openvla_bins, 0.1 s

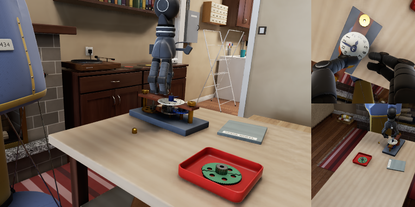R 24 -36 771, -4 97 26, -31 23 -92, 22, tips 0 -23 158, 15 22 160, -15 21 160. Camera 278, 4 -97 -26

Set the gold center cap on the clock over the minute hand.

114 136 120 127 160 136 37 128 128 128 128 128 128 128 128 128
